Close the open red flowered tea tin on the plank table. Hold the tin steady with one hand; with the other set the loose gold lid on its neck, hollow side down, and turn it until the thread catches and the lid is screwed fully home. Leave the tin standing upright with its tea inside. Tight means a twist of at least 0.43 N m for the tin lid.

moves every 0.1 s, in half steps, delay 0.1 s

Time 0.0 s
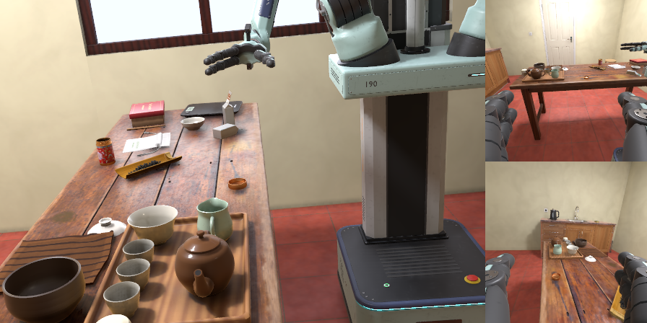C519 R491562635479508403402499521152t500408677i515590678m485590678e539481734 L652560509403522503503498600152t500592677i515409678m485409678e729483570

hold
R500502496500496504500t500504500i500497500m500497500 L496500502498502502500t500496500i500504500m500504500
R498506490502490508500t500507500i500493500m500493500 L488500506494502502500t500493500i500508500m500508500
R494510478504482516500t500510500i500490500m500490500 L474502510488504506500t500490500i500510500m500510500
R492516468508472526500t500510500i500489500m500489500 L460504515480508510500t500489500i500510500m500510500
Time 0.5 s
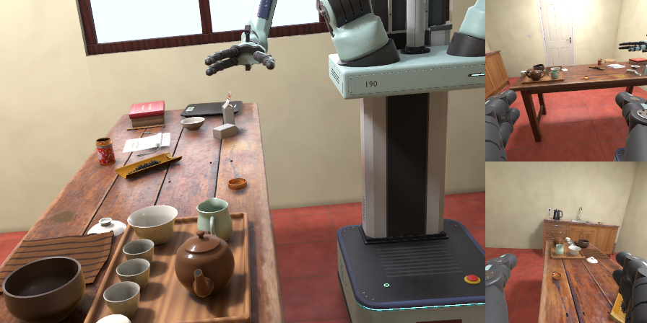C519 R491564633486508401401492514146t500415677i515583679m485583679e536483734 L649560511402520504505503600146t500585677i515417678m485417678e729483570

R493522456510462534500t500509500i500489500m500489500 L450508519474512512500t500490500i500510500m500510500
R491526448511454540500t500508500i500489500m500489500 L440508523470514514500t500492500i500511500m500511500
R489528444511452544500t500506499i500490499m500490499e411516457 L436508525468514516500t500494500i500511500m500511500
R489528442513450544500t500506499i500490499m500490499 L434508527468514516500t500495500i500511500m500511500
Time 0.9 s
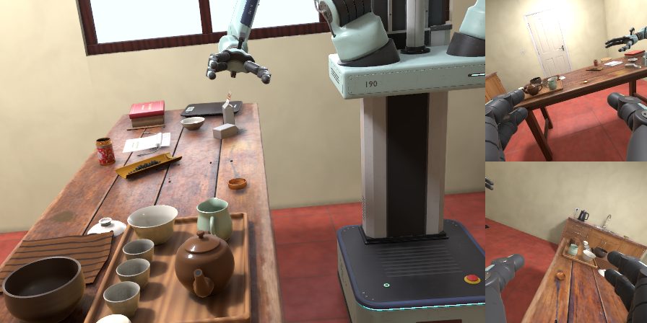C519 R490569622514515402409464481122t500426677i515570678m485570678e519489728 L636561516401512510513525596122t500574677i515430678m485430678e729490566

R489526440513450544500t500506500i500489500m500489500 L434508527468514516500t500494500i500511500m500511500
R489526440513452544500t500507500i500489500m500489500 L434508525466514516500t500493500i500511500m500511500
R491526440511452544500t500508500i500488500m500488500 L434508525466514516500t500492500i500511500m500511500
R493526440511450544500t500509500i500488500m500488500 L436508525468514516500t500492500i500511500m500511500
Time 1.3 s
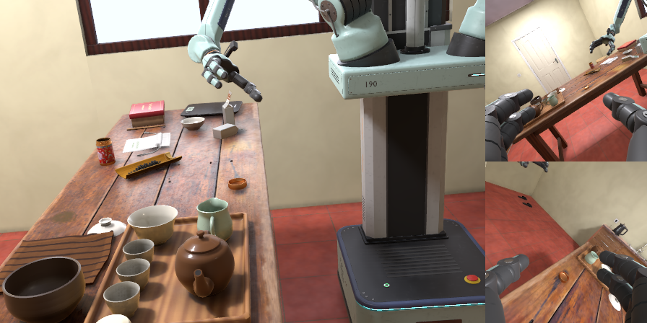C519 R489576610541532415438441448101t500433677i515557678m485557678e502489714 L622563521402504519519550584101t500566677i515443678m485443678e727499562

R493526440513450544500t500509500i500488500m500488500e437476409 L434508527468514516500t500491500i500511500m500511500
R493524440513452546500t500509500i500495500m500495500e445468401 L434508527468514514500t500491500i500505500m500505500
R493524440513452546500t500509500i500495500m500495500 L434508525468514514500t500491500i500504500m500504500
R495526440513452544500t500509500i500496500m500496500 L436506525466514516500t500491500
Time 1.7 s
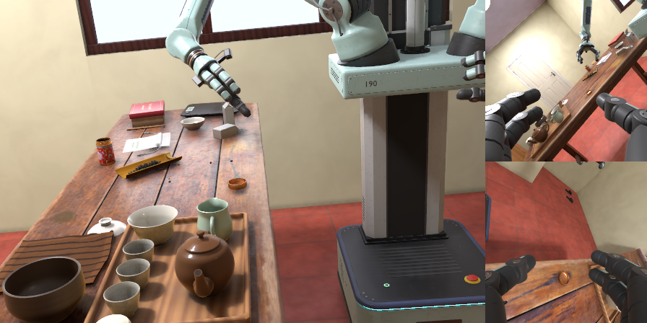C519 R488581599554552434478433429082t500443677i515548678m485548678e492486699 L609564526404500528520569570083t500557677i515451678m485451678e723506558

R495526438511450544500t500509500 L434506525466514516500t500503500i500501500m500501500e460538477
R495524438511450546500t500503500i500497500m500497500 L434506525468514516500t500494499i500508499m500508499e456532479
R495524440513452546500t500513499i500489499m500489499 L434506525468512516500t500499500i500501500m500501500e452532479
R499524440513452546500t500502500i500499500m500499500e489476400 L434506525468512516500t500496500e454532483
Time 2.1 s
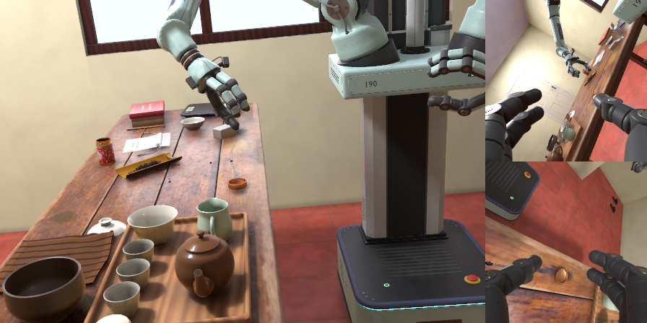C519 R486588584551577463533442425068t500452677i515542678m485542678e484479672 L593565533408497539517588545072t500551677i515456678m485456678e712515552

R499526440511452546500t500503500i500499500m500499500e487494416 L434506525468514514500t500498500i500499500m500499500
R497526442511452544500i500505500m500505500e485506426 L436506525468514514500t500497500i500498500m500498500
R499526444511454542500i500503500m500503500e485514428 L436506525468512514500i500499500m500499500
R501524444511454542500e487518428 L438506525470512514500
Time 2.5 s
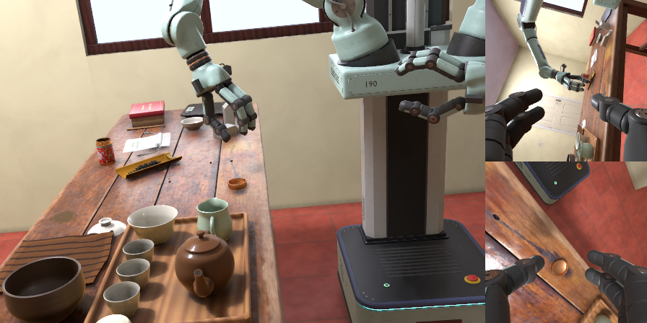C519 R486594572533593485573465441065t500455677i515543678m485543678e481480655 L579567538413499549510597521072t500549677i515454678m485454678e701522549

R501526446511456542500e491516424 L440504525470512514500
R499530450509458540500 L438506525468514516500
R501536458508464534500 L434506525468514516500
R500544470506474526500 L434506525468514514500
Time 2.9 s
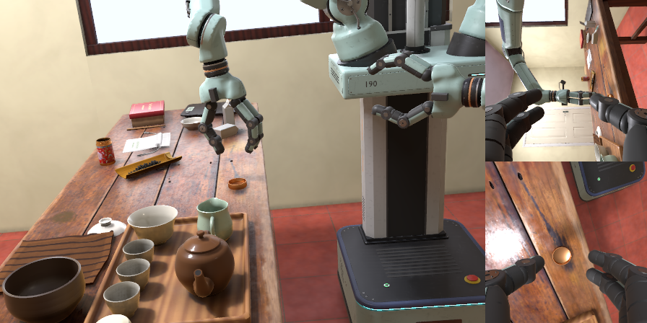C519 R485601562508600498594492466065t500455677i515543678m485543678e481483638 L565568544419502558500600497072t500548677i515454678m485454678e688526547

R500548482504484516500 L436504525468512514500
R500548494502492508500e486540480 L442504523472510514500
R500542500e480548498 L454502519476508512500
R500530502 L470502514484506506500
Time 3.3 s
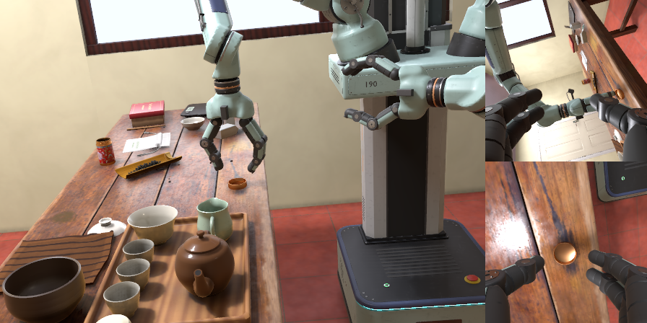C519 R485611559500600500596500473065t500455677i515543678m485543678e478491632 L553570549423507564489596476072t500548677i515454678m485454678e676529547

R500516500 L482500508490504504500
hold
R500502500 L498500500
hold
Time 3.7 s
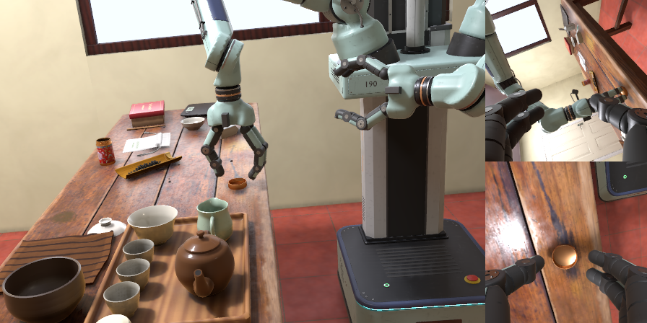C519 R485614559500600500596500473065t500455677i515543678m485543678e477493632 L550570550424509565487595472072t500548677i515454678m485454678e673529547

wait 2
R500504502
R498508504
R496510504
R496510502
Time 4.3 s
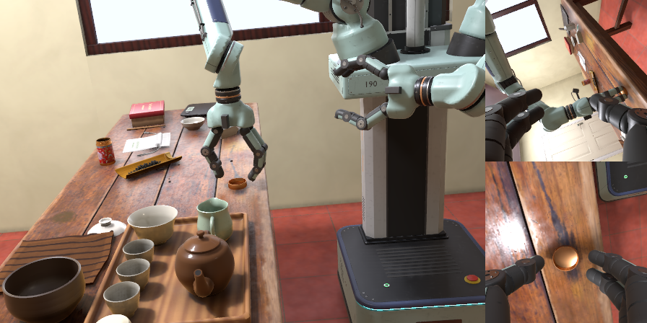C519 R484615560500600500596500473065t500455677i515543678m485543678e477493632 L551570550424509565487595472072t500548677i515454678m485454678e673529547

R498510502
R498510502
R498510502
R500510502
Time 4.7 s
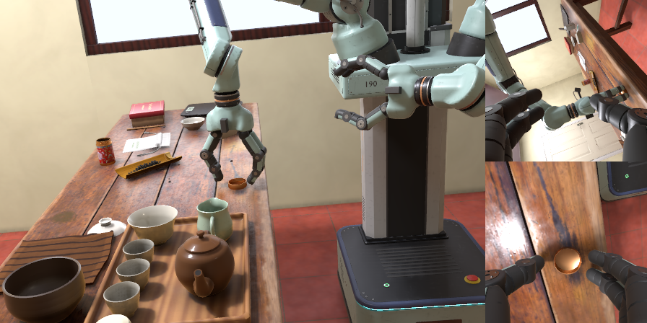C519 R484617560500600500596500473065t500455677i515543678m485543678e476495632 L551570550424509565487595472072t500548677i515454678m485454678e673529547

R502510500
R502510500
R500512500
R500512500
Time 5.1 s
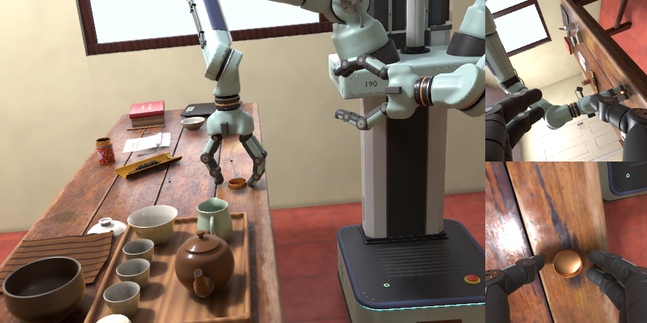C519 R484619560500600500596500473065t500455677i515543678m485543678e476496631 L551570550424509565487595472072t500548677i515454678m485454678e673529547

R500510500
R500500500
Ri500501501m500501501
hold
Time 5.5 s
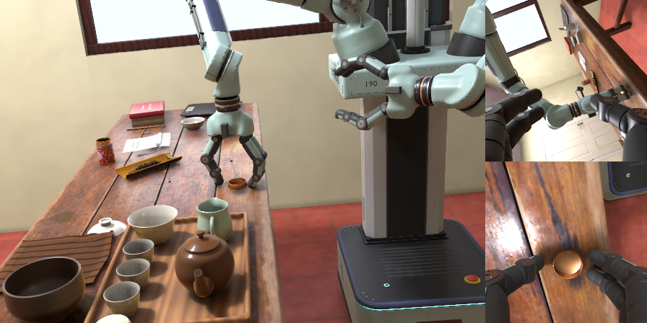C519 R484620560500600500596500473066t500455677i515543678m485543678e476497631 L550570550424509565487595472072t500548677i515454678m485454678e673529547

hold
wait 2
Rt500503500i500497500m500497500
Rt500505500i500495500m500495500
Rt500505500
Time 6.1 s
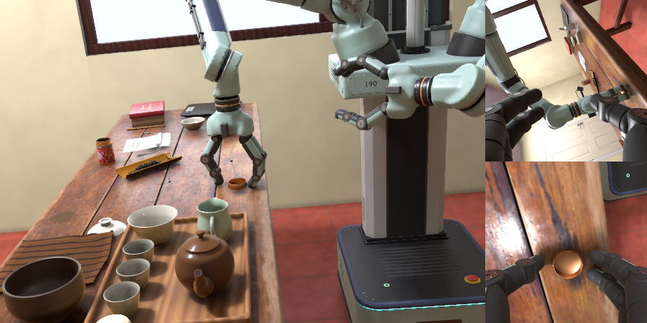C519 R484620560500600500596499473065t500456677i515543678m485543678e476497631 L551570550424509565487595472072t500548677i515454678m485454678e673529547

Rt500505500i500495500m500495500
Rt500505500i500495500m500495500
Rt500505500i500495500m500495500
Rt500505500i500495500m500495500
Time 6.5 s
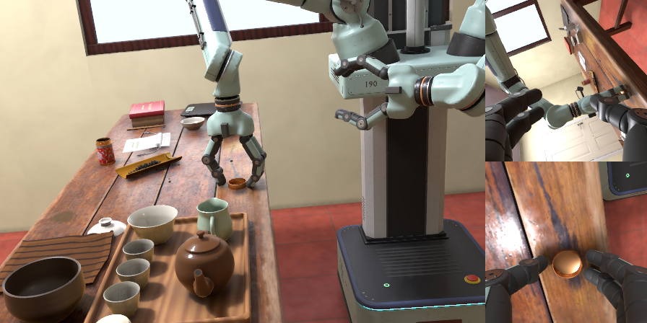C519 R484620560501600500596499473053t500462677i515538678m485538678e476497631 L551570550424509565487595472072t500548677i515454678m485454678e673529547

Rt500505500i500495500m500495500
Rt500505500i500495500m500495500
Rt500505500i500495500m500495500
Rt500505500i500495500m500495500
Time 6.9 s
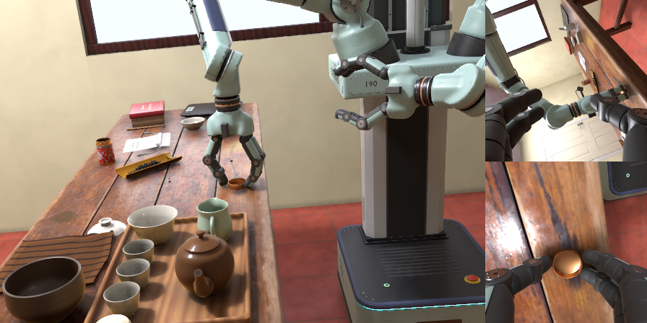C519 R484620560500600500596500473044t500467677i515533678m485533678e476497631 L551570550424509565487595472072t500548677i515454678m485454678e673529547

Rt500501500i500495500m500494500
Rt500502499i500498499m500498499
Rt500507498i500496499m500495499
Rt500512497i500493498m500493498
Rt500513496i500492498m500491498
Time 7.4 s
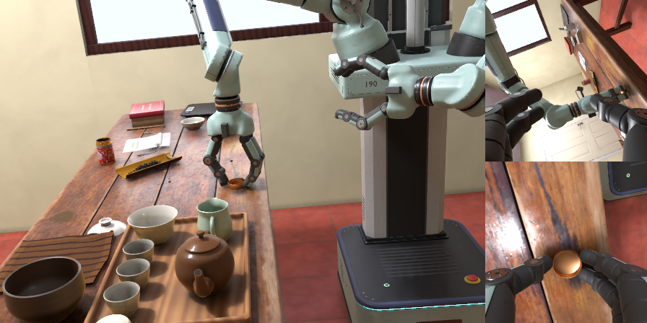C519 R484620560500600500596500473039t500469677i515530678m485531678e476497631 L551570550424509565487595472072t500548677i515454678m485454678e673529547

R500496500i500491498m500490498
R500488500t500512497i500490498
R502474500502500498500
R504460502502504494500
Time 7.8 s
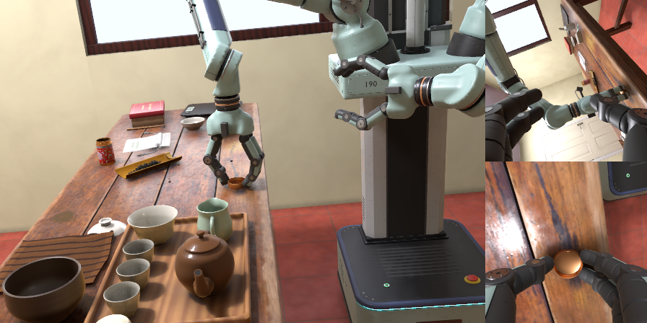C519 R484618560500600500596499473038t500470676i515530678m485531678e476495632 L550570550424509565487595472072t500548677i515454678m485454678e673529547

R508452502504510488500
R514450504506518478500
R524454506508526466500
R530460508511532458500
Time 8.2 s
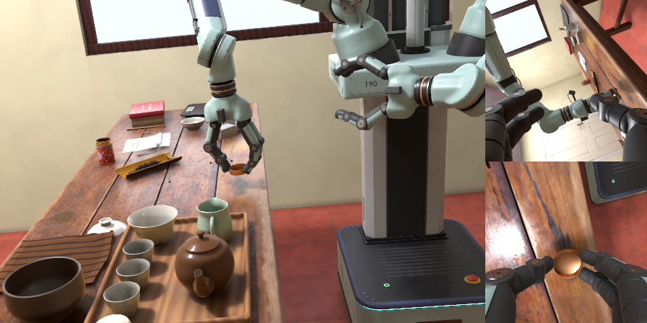C519 R487608561513599503592489464037t500470677i515530678m485531678e477493636 L551570550424509565487595472072t500548677i515454678m485454678e673529547

R534464508513536452500
R534466510513540448500
R534468510513540448500
R534468512513538448500
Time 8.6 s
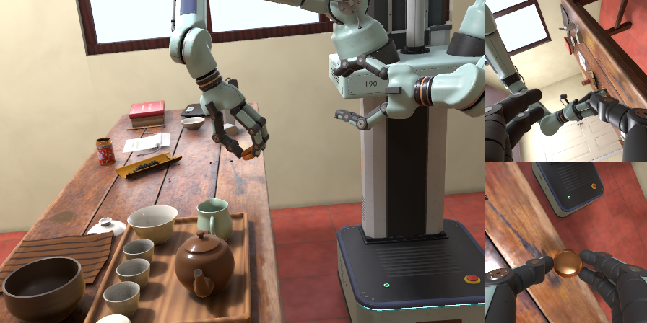C519 R494600563547588503571465439037t500470677i515530678m485531678e473500641 L551570549424509565487595472072t500548677i515454678m485454678e673529547

R536468513513538448500
R538470513513540448500
R538470515515540448500
R536470515515540448500
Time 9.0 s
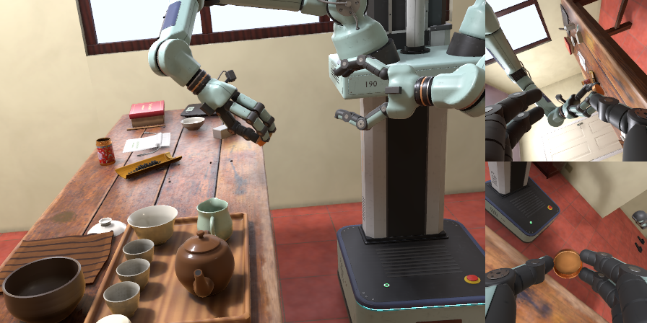C519 R503592565575566493534452419037t500470677i515530678m485531678e471510650 L551570550424509565487595472072t500548677i515454678m485454678e673529547

R538470515513538450500e495546558
R540470515513538450500e501540570
R540468515513540448500e505542576 L498500502
R540470515513540448500 L494500506
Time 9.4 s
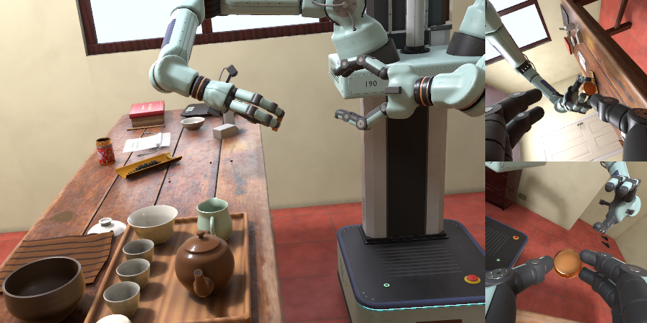C519 R510585568588541477497455411037t500470677i515530678m485531678e470517660 L550570550424509565487595472072t500548677i515454678m485454678e673529547

R540470517511538448500 L484500516
R542468517511538450500 L476502524
R540470515511536452500 L468504530
R536474513511532458500 L461504535
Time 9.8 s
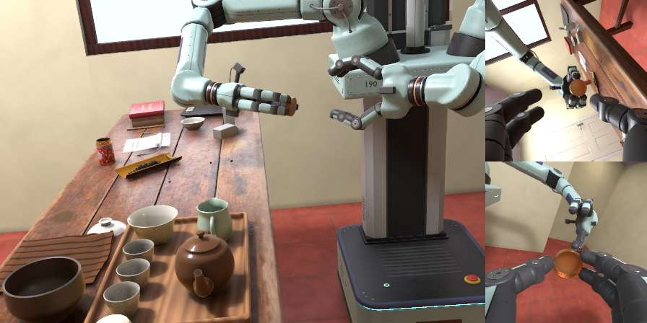C519 R520577571586507450453475415037t500470677i515530678m485531678e475528683 L546570553425509565487595472072t500548677i515454678m485454678e670529547

R528480510508526468500 L459506535
R520486508506518478500 L464506531
R512492504502510486500 L472504524
L480502518
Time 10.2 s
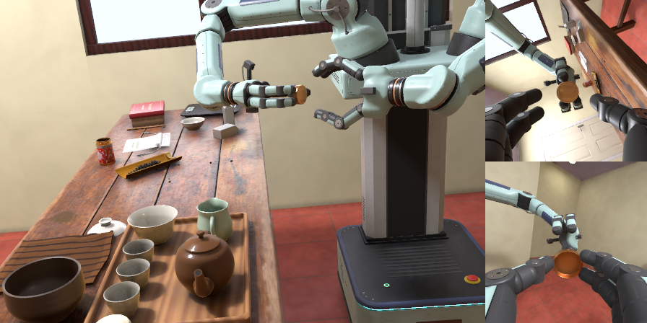C519 R525573572577493436436492424037t500470677i515530678m485531678e479532693 L538571560425509565487595472072t500548677i515454678m485454678e665530548

L488500510
hold
hold
hold
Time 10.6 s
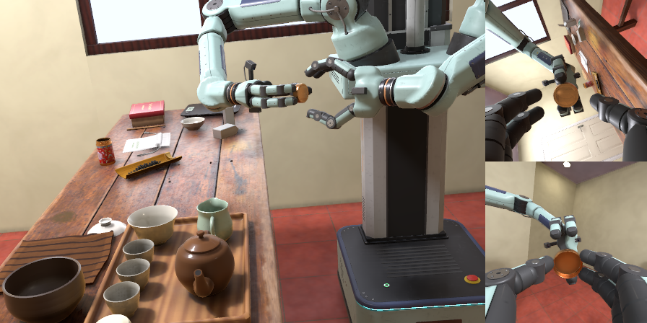C519 R525572572576491436435492424037t500470677i515530678m485531678e479533693 L536571562424509565487595472072t500548677i515454678m485454678e664530548

L496502504t500496500i500504500m500504500
L488502510t500495500i500505500m500505500
L480502518t500495500i500505500m500505500
L476504522t500495500i500505500m500505500
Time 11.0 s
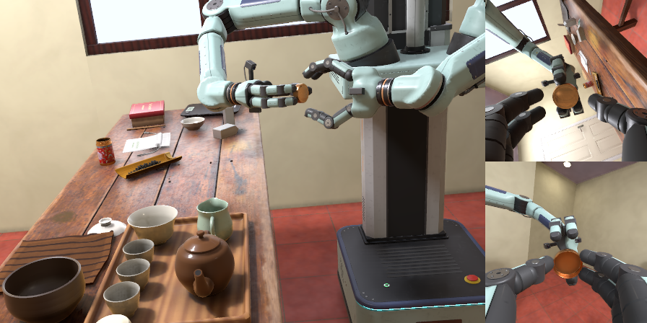C519 R525572572576491436435492424037t500470677i515530678m485531678e479533693 L534572563424509565487595472065t500545677i515457678m485457678e663531549

L480504520t500495500i500505500m500505500
L486502514500498500500t500495500i500505500m500505500
L494500506t500494500i500505500m500505500
Lt500494500i500505500m500505500
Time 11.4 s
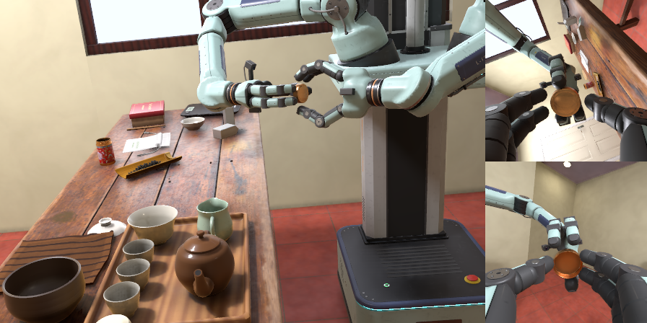C519 R525572572576491436435492424037t500470677i515530678m485531678e479533693 L530572567424509564487595472053t500539677i515463678m485463678e660532549

Lt500494500i500505500m500505500
L500500500t500494500i500505500m500505500
Lt500494500i500505500m500505500
Lt500494500i500505500m500505500
